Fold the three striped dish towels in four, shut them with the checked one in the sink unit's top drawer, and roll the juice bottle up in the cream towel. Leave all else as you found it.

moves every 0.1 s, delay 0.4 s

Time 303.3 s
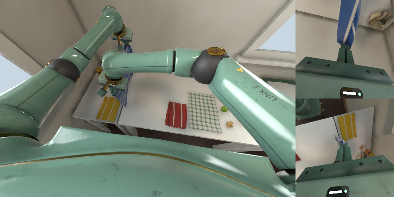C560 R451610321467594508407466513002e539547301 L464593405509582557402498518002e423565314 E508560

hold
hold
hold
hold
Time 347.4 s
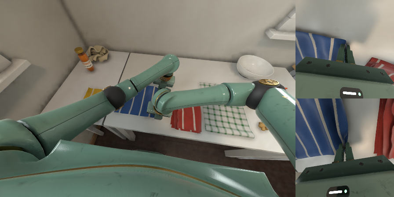C560 R508631299492598516598511483008e584564289 L516631340490599499598510482005e464581297 E508560

R490480501501500500500 L491481501499500499500
R490481502 L490481501499500499500e488494507
R489482502 L488482501e483491511
R487483502 L486483502e479489514
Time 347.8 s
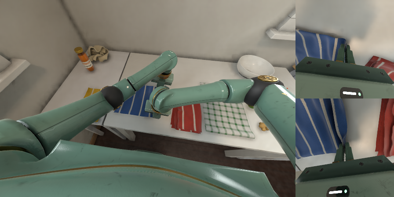C560 R505628299492598516598510483007e581561291 L514628340490599499598510482005e461582297 E508560

R483484503 L483485503499500498500e475490515
R480486503500500499500 L479486503e470489514
R477488503 L476488503499499497500e467487513
R475488504 L474489504499499497500e465485512
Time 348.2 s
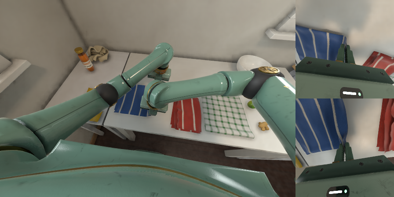C560 R501619301492598517598510483007e577556294 L509619341492600499598508482005e456580300 E508560

R475488505 L474489504499500497500
R477490504 L476489504499500498500
R485494502 L485493502
R495497500
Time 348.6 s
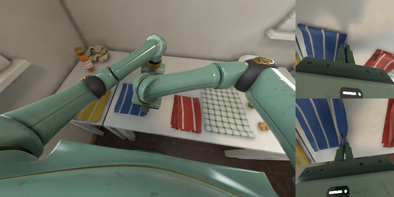C560 R492613302494598517598509483007e568551297 L500613342495600499598505482005e444575306 E508560

hold
hold
L500499499500500499500
hold
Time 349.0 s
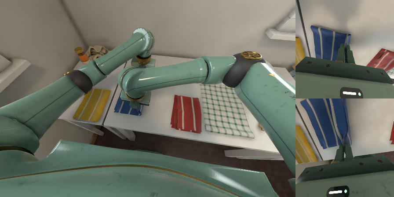C560 R484609304494598517598509483007e559549298 L492609344498600498598502482005e433572308 E508560

L500500500
R499500500 L499501500
R493504501 L493504501
R486508502500500499500 L485508502500500499500
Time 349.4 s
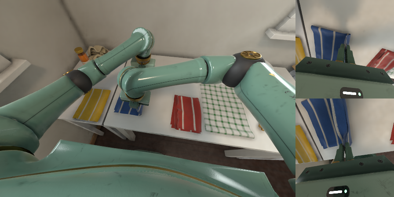C560 R483609304493598517598509483007e559548299 L491609344498600498598502482005e433572308 E508560

R482510503 L481510502499500498500
R482510503 L481510502500500498500
R483511502 L482510503500500498500
R482510502 L482510503500500498500e488511490
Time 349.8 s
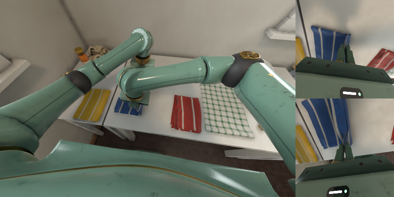C560 R482610304493598517598509483007e558549298 L490610344498600498598501482005e432573308 E508560

R482510503 L481511503500500498500e489511490
R484510503 L483511502500500498500e489510491
R486511502500500499500 L485511502e491509492
R487512502 L487511502500500499500
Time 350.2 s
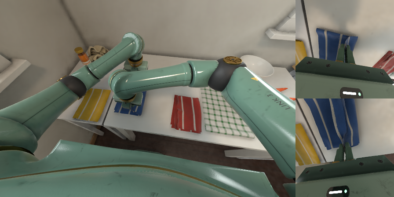C560 R475614305495598517598508483007e550552298 L482614345501600497598498482005e425576305 E508560

R489511502 L488511501
R490512501 L489512501500500499500
R490512501 L490512501
R490512501 L490512501500500499500
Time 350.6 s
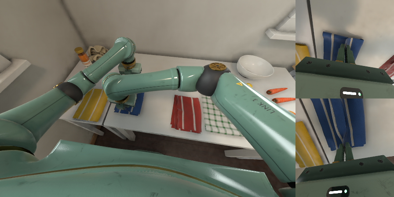C560 R467619307495599516598507483007e542556296 L475619347504600497598496482005e421581301 E508560

R490511501 L490512501500500498500
R491511502 L490511501
R494507501 L493507501
hold
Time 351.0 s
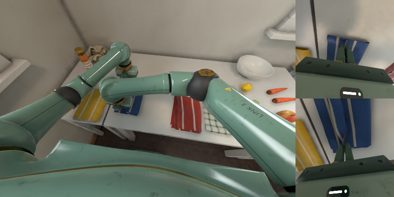C560 R463625308496599516598507483007e537559293 L470624348505600496598494482005e418584298 E508560

hold
hold
L500500499
hold
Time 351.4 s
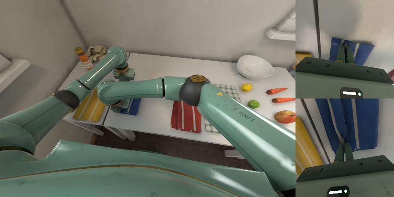C560 R459629308496599516598507483007e533562291 L466629348507600496598493482005e416586296 E508560

hold
L501500499
hold
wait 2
R497500500500500500508 L497499500500500500510
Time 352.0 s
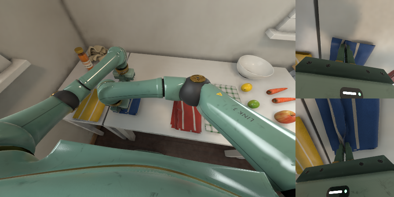C560 R459629308495599517598507483007e533562291 L466629348507600496598493482005e416586296 E508560

R494499500500500500523 L495499500500500501522
R492499500 L493499501500500502500
R492498500500500500514 L494498501500500502513
R492498501e493510493 L494498500
R493499501e494518490 L494499500501500501500
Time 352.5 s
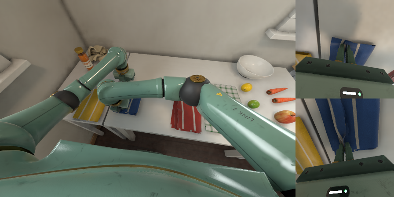C560 R459629309496599517598507483007e532562291 L466629348507600496598493482007e416586296 E508560

Re497513493 L496499500
L498499500500500501500
hold
hold
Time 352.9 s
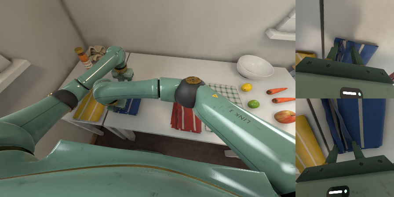C560 R455628309496599516598507483044e529563289 L463629349504600496598495482040e415585296 E508560

R500491499 L496499500501500507500
R501482498 L491498500502500513500
R504479497 L490497500503500516500
R508482496 L490497500502501515500
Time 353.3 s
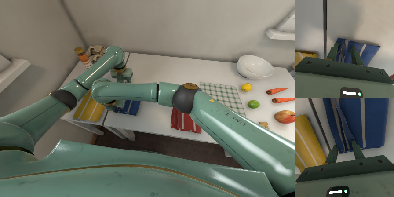C560 R454628309496599516598507483044e528567287 L462629349503600497598496482040e414585296 E508560

R516485495500500499500 L492497500501501510500
R523486493 L493499499500500505500
R529488491499500499500 L493499498500500503500
R532490490 L494499498
